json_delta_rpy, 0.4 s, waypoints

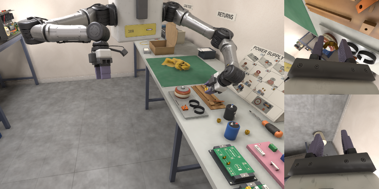R 485 -328 1110, 40 -8 -91, 90 23 37, 46. L 506 237 941, -65 -13 -75, 72 -41 -56, 39. Base. Camera 1168 -435 1429, -79 32 -52, 38 92 0

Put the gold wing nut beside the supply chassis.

{"right": {"position": {"x": -0.1, "y": -0.2, "z": 0.1}, "rotation": {"roll": 0.0, "pitch": 0.0, "yaw": 0.1}}, "left": {"position": {"x": -56.4, "y": -59.1, "z": 8.7}, "rotation": {"roll": -33.7, "pitch": -2.4, "yaw": -13.5}, "grip": 0.32}}
